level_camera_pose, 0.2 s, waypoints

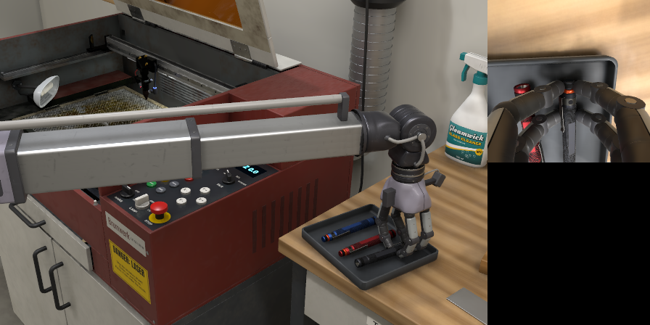R 309 724 975, 5 100 -7, 49 -8 -87, 8, tips 19 -11 146, 18 13 146, -18 14 147, -18 -15 147. Camera 746, 0 48 88, 100 0 0
R577681494505600493549492413008t500500500i500500500m500500500r500500500

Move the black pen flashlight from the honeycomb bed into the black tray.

R577681494501600499550499413000t500504498i500493498m500494498r500506498
